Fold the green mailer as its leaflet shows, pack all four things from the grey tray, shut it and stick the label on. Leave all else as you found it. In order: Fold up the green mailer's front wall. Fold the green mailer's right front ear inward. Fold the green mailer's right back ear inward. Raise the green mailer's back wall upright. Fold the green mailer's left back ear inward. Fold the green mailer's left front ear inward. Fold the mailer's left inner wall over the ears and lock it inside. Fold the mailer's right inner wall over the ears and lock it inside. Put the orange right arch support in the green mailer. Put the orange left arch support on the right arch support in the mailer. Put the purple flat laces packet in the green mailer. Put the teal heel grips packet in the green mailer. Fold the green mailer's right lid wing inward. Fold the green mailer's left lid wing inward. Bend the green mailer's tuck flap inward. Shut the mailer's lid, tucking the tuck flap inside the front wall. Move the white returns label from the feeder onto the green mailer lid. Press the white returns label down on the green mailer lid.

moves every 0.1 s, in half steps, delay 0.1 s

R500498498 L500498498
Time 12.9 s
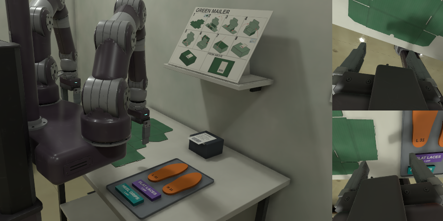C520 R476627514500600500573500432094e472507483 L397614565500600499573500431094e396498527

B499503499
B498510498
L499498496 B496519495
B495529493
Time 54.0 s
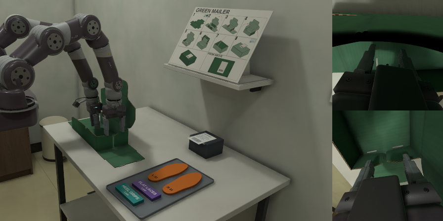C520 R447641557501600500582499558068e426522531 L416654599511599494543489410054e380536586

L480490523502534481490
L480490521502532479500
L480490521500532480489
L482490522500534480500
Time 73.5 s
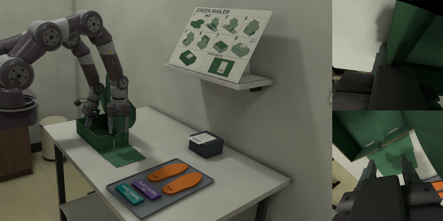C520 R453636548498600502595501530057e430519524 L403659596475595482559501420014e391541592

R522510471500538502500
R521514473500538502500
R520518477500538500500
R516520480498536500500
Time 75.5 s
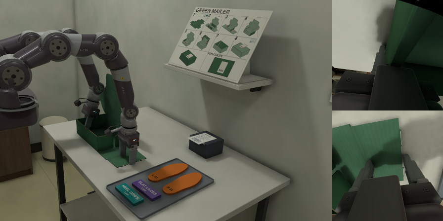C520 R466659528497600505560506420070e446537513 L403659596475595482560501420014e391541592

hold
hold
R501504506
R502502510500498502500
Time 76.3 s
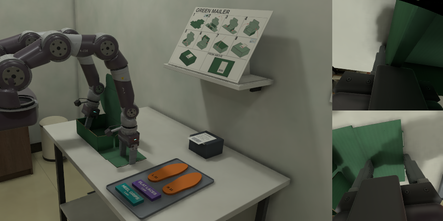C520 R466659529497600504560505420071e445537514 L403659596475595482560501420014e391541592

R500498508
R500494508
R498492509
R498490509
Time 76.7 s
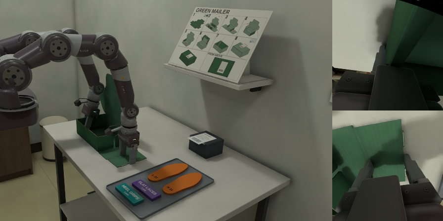C520 R466658529497600504560505420072e445537514 L403659596475595482560501420014e391541592

R496486509 L491520496
R496484509
R494484511
R494484511
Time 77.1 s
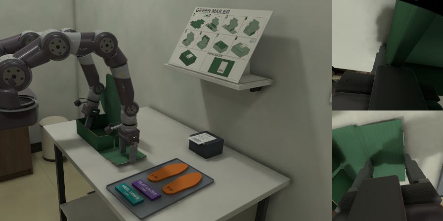C520 R466656530497600504560505420072e444535514 L403659596475595482560501420014e391541592

R493482514
R493480514
R491480516
R489480517
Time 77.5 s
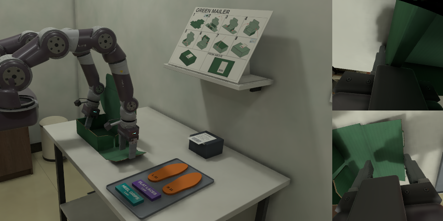C520 R465652530497600504560505420072e443531514 L403659596475595482560501420014e391541592

R488480519
R488480521
R486482521
R485484524
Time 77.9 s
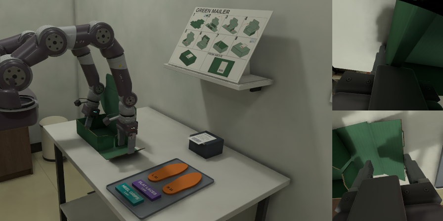C520 R464647532498600504560505420072e441527515 L403659596475595482560501420014e391541592

R485484526
R483486528
R482488528
R482490530
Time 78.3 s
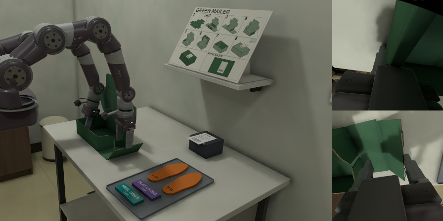C520 R461643536497600504560505420072e438523517 L403659596475595482560501420014e391541592

R482494530
R485494524
R506490489
R530484449505498503463
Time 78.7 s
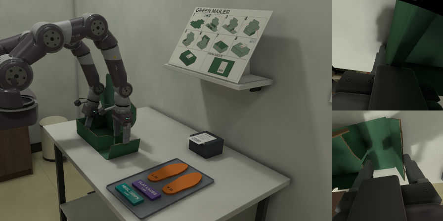C520 R457640540497600504560505420071e435521520 L403659596475595482560501420014e391541592

R542492419502500502500
R542506407495500497500
R541518403491500494500
R536526410491500494500
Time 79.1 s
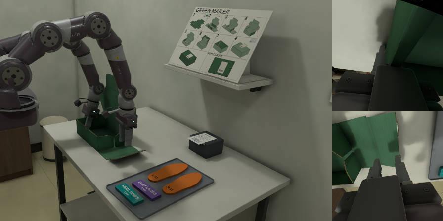C520 R464639525497600505560506420034e440519509 L403659596475595482560501420014e391541592

R519546435
R503564465
R493574485
R487566495498500498500
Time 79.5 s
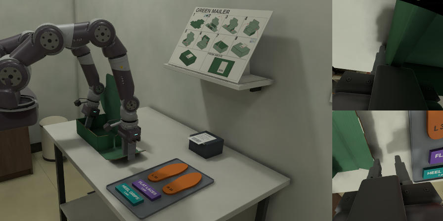C520 R469648511499600501560501420034e446526502 L403659596475595482560501420014e391541592

R485530507
R485492517
R486472519
R486468521
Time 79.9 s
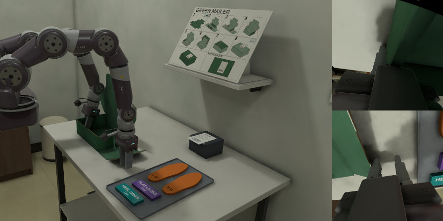C520 R466655511500600501560500420033e447531504 L403659596475595482560501420014e391541592

R482466528
R477464536
R470462543500500502500
R465458548503500505508
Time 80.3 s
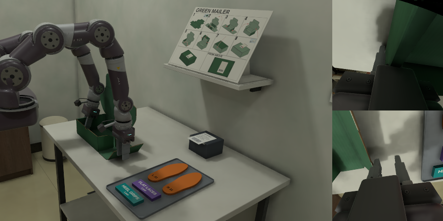C520 R462648516500600500560500420033e442524507 L403659596475595482560501420014e391541592

R466458550506500509500
R464460553506498511513
R463464555509500514500
R460468560512500518527
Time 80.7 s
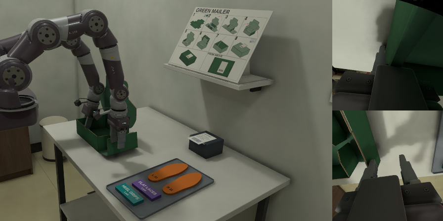C520 R454639526496600503560505420053e436517511 L403659596475595482560501420014e391541592

R458476564515498521500
R458484562515498521500
R474494540512500516500
R492500518
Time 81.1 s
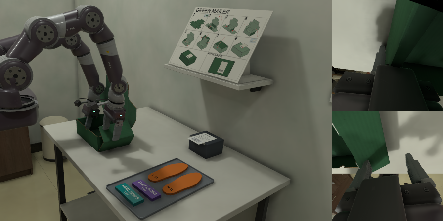C520 R445633538482598512559521422080e432515514 L403659596475595482560501420014e391541592

hold
R503500503
R501502504
R490514519506498507500
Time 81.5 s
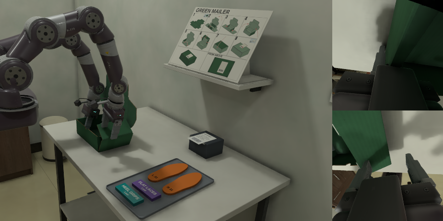C520 R444633540479597515558525423080e432515514 L403659596475595482560501420014e391541592

R478526531512498516505
R471532539512498520500
R470530541512498518500
R468524544512498516500
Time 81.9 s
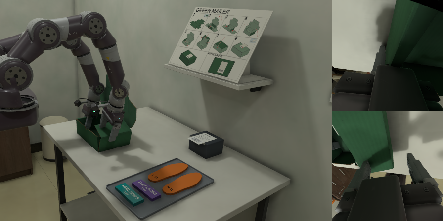C520 R440637545470593520557535425085e434521516 L403659596475595482560501420014e391541592

R470520541507498513487
R479520527490498502500
R489520515476496493484
R497522505467496489500
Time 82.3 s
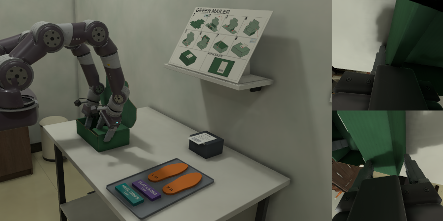C520 R434642552463590522555541427072e434527522 L403659596475595482560501420014e391541592

R502528500465496489493
R507530496468496493500
R510530492471496496487
R512530487473498498500
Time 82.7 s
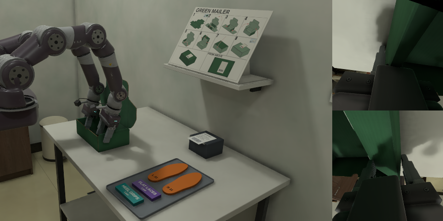C520 R434647552468595500559519422060e431531530 L403659596475595482560500420014e391541592

R514530487475500499483
R515526485479500498500
R513526485483500497481
R510524490489500498500
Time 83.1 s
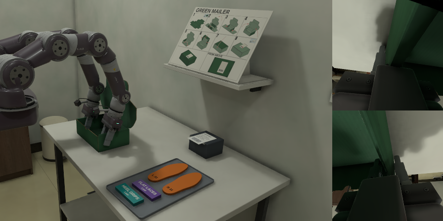C520 R437652550469594482560505420031e431539534 L403659596475595482560500420014e391541592

R505522495
R503524495
R501524496498500500500
R501518496498500500507
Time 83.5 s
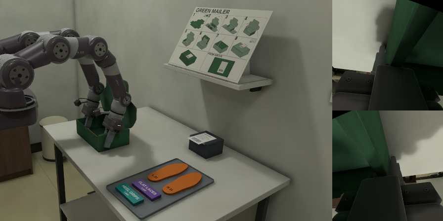C520 R438655549470593478560501420015e432543535 L403659596475595482560500420014e391541592

R501514496498500502490
hold
R499512496498502502493
R499512496498502502495
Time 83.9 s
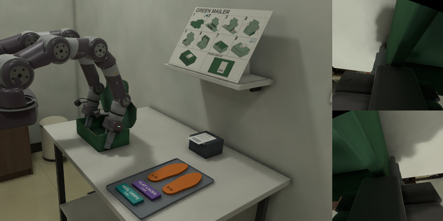C520 R438656549472593478561500421013e432543535 L403659596475595482560500420014e391541592

R499512496499502504495
R499516496
R499518496
R499522496
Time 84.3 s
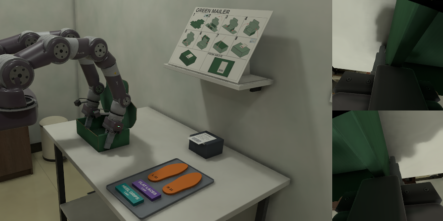C520 R438656549472593478561500421013e432543535 L403659596475595482560500420014e391541592

R499526496
hold
hold
hold
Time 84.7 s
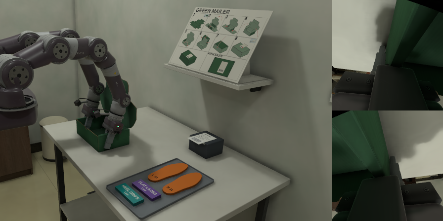C520 R438656549472594478561500421013e432543535 L403659596475595482560500420014e391542592

R499524496497502505500
R499528496
R499532496
R499534496497502505509
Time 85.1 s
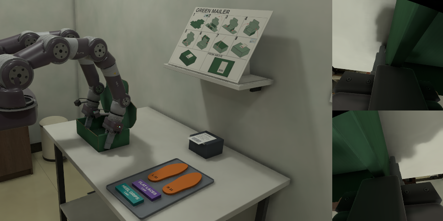C520 R438656549473594479561500421013e432543535 L403659596475595482560500420014e391542592

R499536494
hold
R494526493
hold
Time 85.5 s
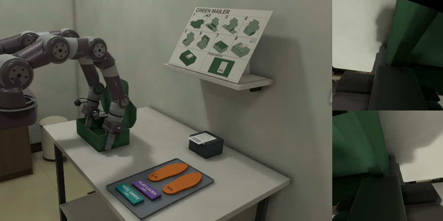C520 R439658549476595481561500421014e431543535 L403659596475595482560500420014e391542592

hold
R494504493 L492502493
R497482495490502512521 L494480493492498510520
R497446495497502505500 L495448495498498502500
